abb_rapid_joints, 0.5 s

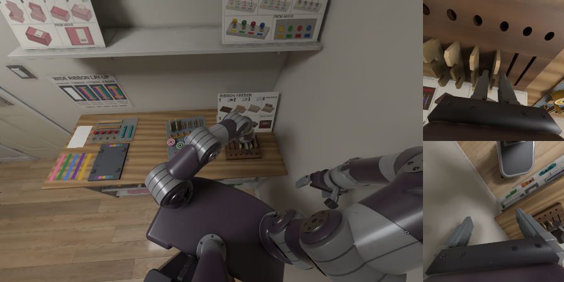R joints 31 -5 36 122 0 27 -31, 276 -320 307, 0 0 -100, 0 100 0, 94. L joints -25 71 21 59 -46 21 92, 554 20 56, 31 14 -94, -41 91 0, 24. Torso joints 857. Base. Head 21 59. Camera 6 23 917, 48 19 -86, 36 -93 0
T_ROB_R: MoveAbsJ [31.1,-5.2,36.0,122.0,-0.1,27.2,-31.1], vmax, fine, tool0;
T_ROB_R: g_MoveTo 94.0;
T_ROB_L: MoveAbsJ [-25.2,71.5,21.3,58.7,-46.3,21.2,92.0], vmax, fine, tool0;
T_ROB_L: g_MoveTo 23.9;
Set_torso [856.5];
Set_base [0.0,0.0,0.0];
Set_head [21.0,59.1];

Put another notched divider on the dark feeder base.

T_ROB_R: MoveAbsJ [31.1,-5.2,36.0,122.1,-0.1,27.2,-31.1], vmax, fine, tool0;
T_ROB_L: MoveAbsJ [-24.7,63.7,22.2,64.9,-44.6,21.6,89.9], vmax, fine, tool0;
Set_base [0.0,0.2,0.0];
